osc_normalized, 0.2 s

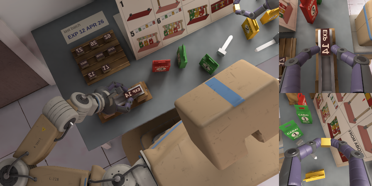R 357 -300 188, 26 70 -67, 94 -35 0, 14, tips 0 -15 145, 0 15 146. L 283 147 101, -1 -64 -76, -100 1 0, 21, tips 0 19 145, 0 -19 146. Base. Camera 64 221 1377, 16 -9 -98, -46 -89 0

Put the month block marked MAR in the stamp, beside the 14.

[0.000, 0.000, 0.000, 0.000, 0.000, 0.000, 0.99, 0.000, 0.000, 0.000, 0.000, 0.000, 0.000, 0.000, 0.000, 0.066, 0.000, 0.000, 0.000, 0.61, 0.000, 0.012, 0.007, 0.000, -0.001, 0.006, 0.000, 0.000, 0.000]
